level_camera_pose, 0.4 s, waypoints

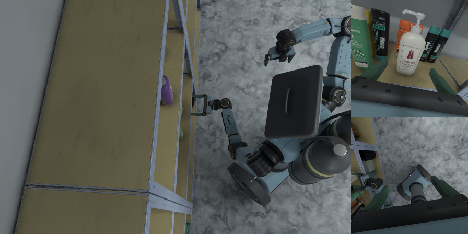R 343 1446 778, 0 100 -1, 99 0 12, 110. L -124 1771 682, -97 22 12, 12 -1 99, 110. Camera 1889, -13 94 32, 99 13 0
R586862444500600499599500512110 L469943421403522512512499599110

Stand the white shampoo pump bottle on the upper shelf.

L439945424403522512512499599110
